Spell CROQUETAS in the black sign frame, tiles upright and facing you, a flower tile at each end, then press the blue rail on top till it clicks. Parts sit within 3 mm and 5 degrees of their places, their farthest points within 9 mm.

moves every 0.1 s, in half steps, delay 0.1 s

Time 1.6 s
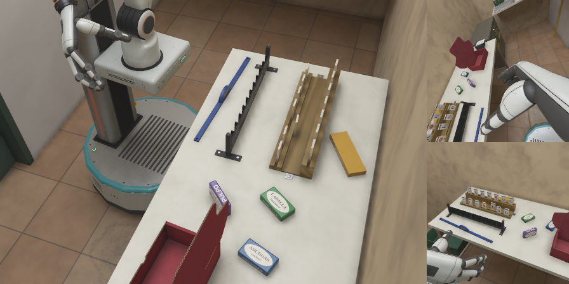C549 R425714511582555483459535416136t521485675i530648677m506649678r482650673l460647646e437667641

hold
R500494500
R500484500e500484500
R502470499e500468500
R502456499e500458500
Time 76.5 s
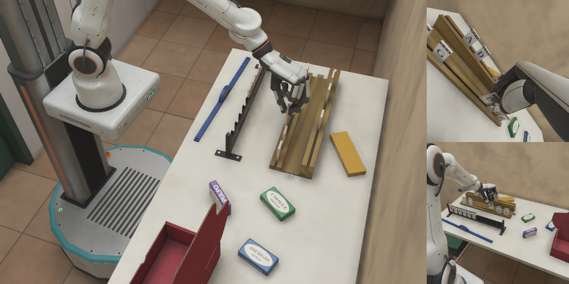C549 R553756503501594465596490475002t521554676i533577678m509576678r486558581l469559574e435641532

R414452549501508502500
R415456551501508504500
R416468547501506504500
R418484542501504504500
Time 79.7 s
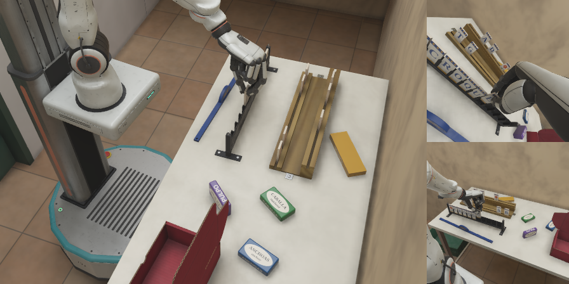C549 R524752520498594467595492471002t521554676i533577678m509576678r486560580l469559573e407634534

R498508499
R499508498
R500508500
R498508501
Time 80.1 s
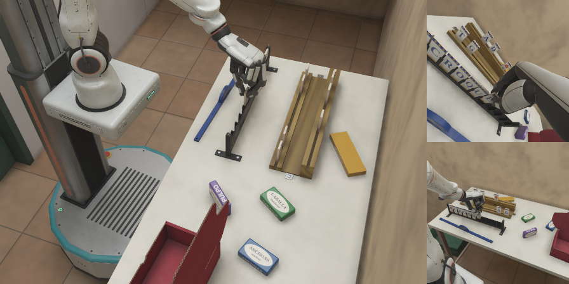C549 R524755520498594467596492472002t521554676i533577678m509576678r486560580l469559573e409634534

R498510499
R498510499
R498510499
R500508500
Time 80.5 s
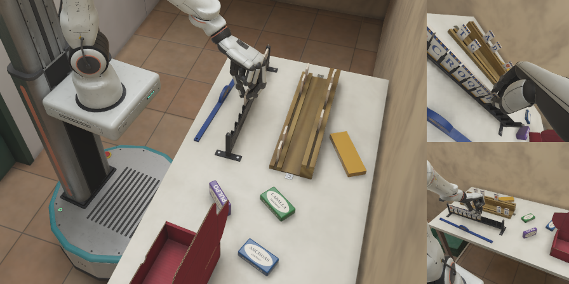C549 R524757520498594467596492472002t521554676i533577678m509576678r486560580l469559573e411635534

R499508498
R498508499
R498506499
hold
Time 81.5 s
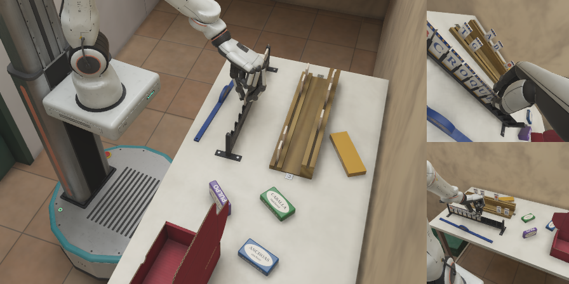C549 R524760520498594466596492472003t521552676i533577678m509577678r486560580l469559573e412635535

R498466499t500498500i500503500m500503500
R501436502t500494500i500507500m500508500r500500502l500499502
R504414505t500490500i500511500m500512500r500497504l501497504
R510402514t500493500r500498508l501497507
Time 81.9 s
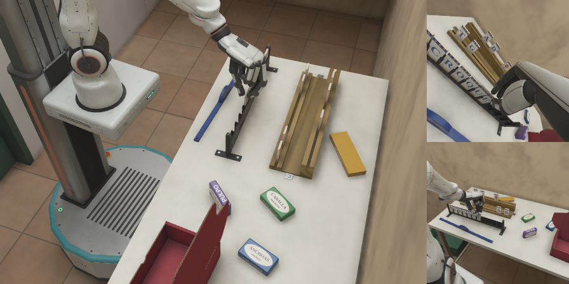C549 R524750520498594466596492472014t521548676i533583678m509583678r486559581l469558574e405634534

R519404524500502500500l500499505
R532422541r500500504l500499503
R546442553r500500503l501500502
R558468565r500500503l501500502
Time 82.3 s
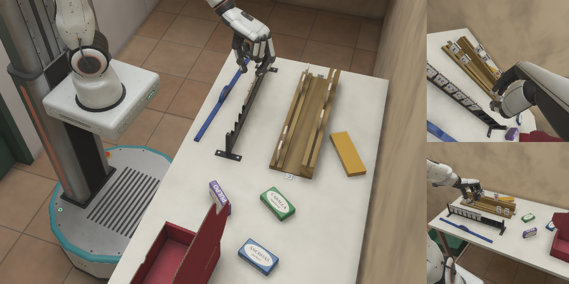C549 R530732527498594466595491471027t521542676i533590678m509590678r486557588l469556580e405634534

R568486572498502501500r500500503l501500502
R573502573r500500503l500500503
R577514572r500500503
R577524565l501500502
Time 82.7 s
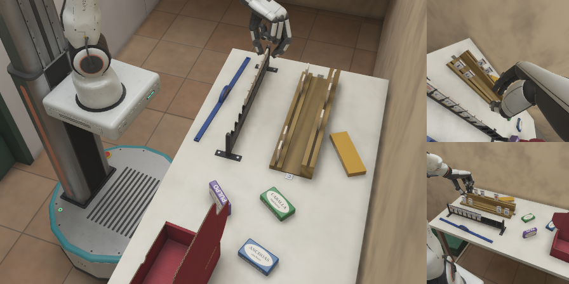C549 R545730543497594465595492470027t521542676i533590678m509591678r486557592l469556583e423637540

R577532559499500498500
R579540552
R580546548
R579554538501500498500
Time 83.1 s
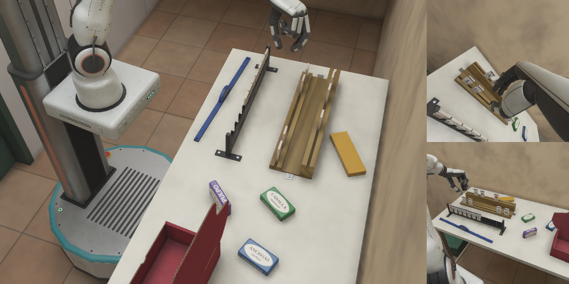C549 R562737556496593465595492469027t521542676i533590678m509591678r486557594l470556584e442646549

R575560529
R563566515501500496500
R548566507
R527552501
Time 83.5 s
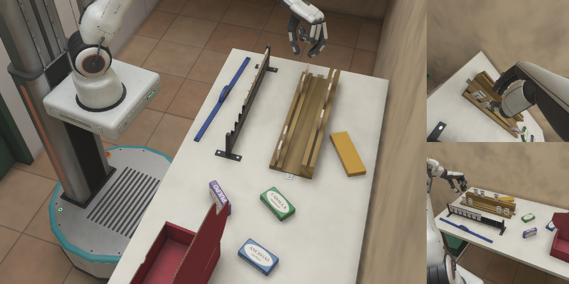C549 R576749561495593465595493468027t521542676i533590678m509591678r486557594l470556584e454655554

R510532497
R501514496
R497504497499500498500
R498498499
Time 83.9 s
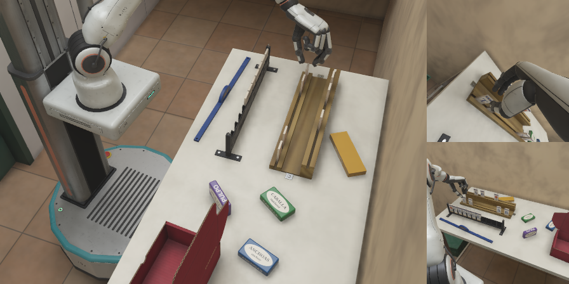C549 R580758561497593465594491468027t521542676i533590678m509591678r486557594l470556584e459659555

hold
hold
R497504497t500504500i500495500m500495500
R497514497
R497524497t500504500i500495500
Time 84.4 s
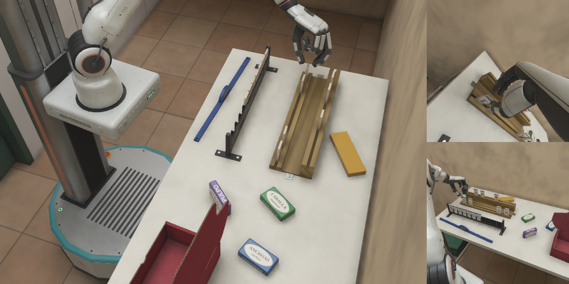C549 R580759561497593464594491468023t521544676i533588678m509588678r486557594l470556584e459659555

R498528499t500504500i500495500m500495500
R498524499500498500500i500495500m500495500
R498516499t500504500i500495500m500495500
R498506499t500504500i500495500m500495500
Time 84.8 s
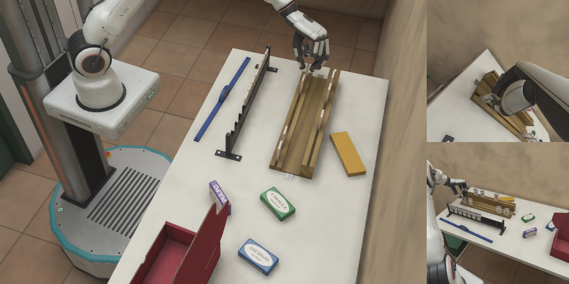C549 R580764561497593464595491469013t521548676i533583678m509583678r486557594l470556584e461661556

Rt500504500i500495500m500495500
Rt500504500i500494500m500495500
R496496499t500501500i500495500m500495500
R496492499t500505499i500498499m500499499r500500499
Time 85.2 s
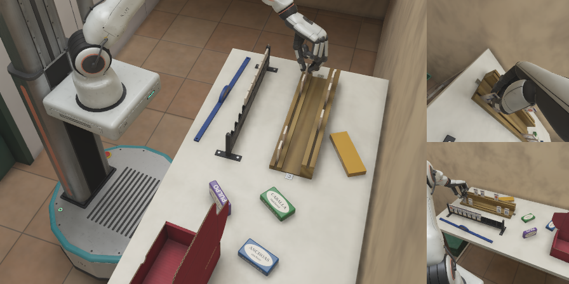C549 R580765561497593464595491469004t521551677i534577679m509577678r486557594l470556584e461661556

R498486499t501511496i499497497m499497497r500500496l500501497
R498476499t502517494i498495497m499496496l501500496
R498466499499500498500t502515495m499494497r500500496l501501496
R494464500496496487500i498492498m500493497r500500496l501501496
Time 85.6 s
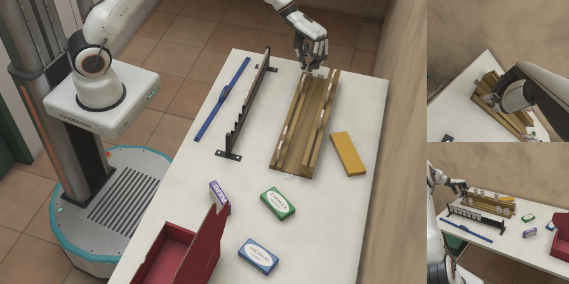C549 R580762561497593464595491469002t522554676i533577678m509577677r486557590l470556581e459659555

R489466499491492477500r500500496
R487470498490490474500t501513496r500501496l500501497
R486472496490490472500r500501496l500501497
R483476490490490472500
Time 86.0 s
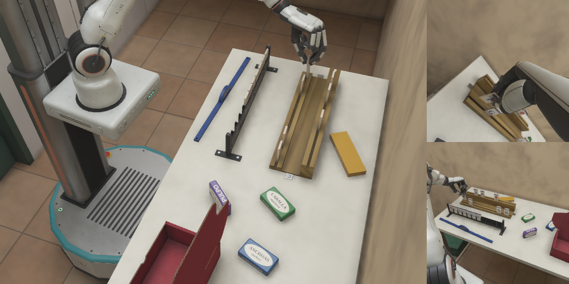C549 R579755561512591460594477475002t521554676i533576678m509577677r486557586l470557577e454654555

R479474485490490474500i499493497r499501496l500501497
R471470471491490476500
R458468456492492479500
R445470437495496489500r500502498l500501498
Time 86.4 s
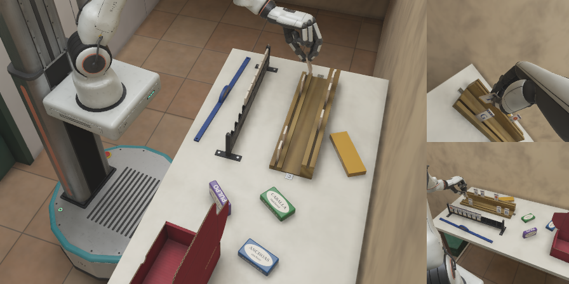C549 R576749557533583456589457484002t521553676i534576678m509577677r486558582l469559574e446648552

R436472421498500499500
R432478413502504508500
R430482414504508515500r499502499
R429488418505508519500
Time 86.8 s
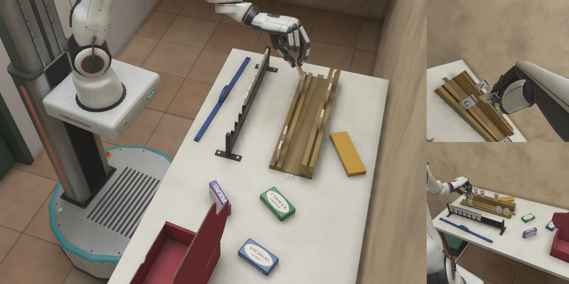C549 R562743539535582456588455486002t521553676i534576678m509577677r486560580l469560572e429639542

R428492421508510521500
R424494422509510523500
R421496429507510523500
R417498434507510523500
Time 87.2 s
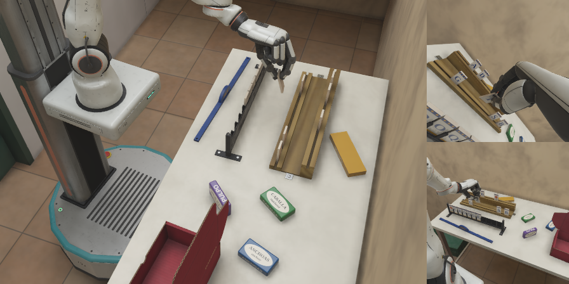C549 R547742525522588459592467479002t521553676i534576678m509577677r485561579l469560572e417636536

R417502441509510524500
R417506451509508523500
R426508467505508519500
R445508482504506513500
